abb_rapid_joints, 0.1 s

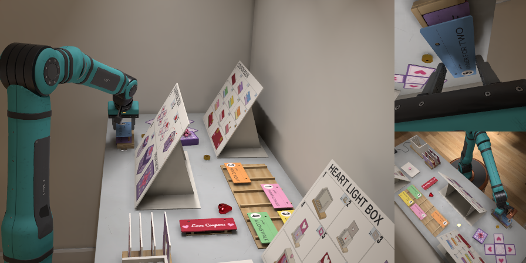R joints -52 4 110 19 40 -36, 464 584 59, 12 49 -87, -97 24 0, 57. Base. Camera 46 -1157 727, 36 86 -36, 93 -37 3
MoveAbsJ [-51.6,3.6,109.8,18.7,40.2,-36.0], vmax, fine, tool0;
g_MoveTo 56.9;
Set_base [0.0,0.0,0.0];

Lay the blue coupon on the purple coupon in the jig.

MoveAbsJ [-51.6,3.8,110.3,18.9,39.6,-36.2], vmax, fine, tool0;
g_MoveTo 44.9;
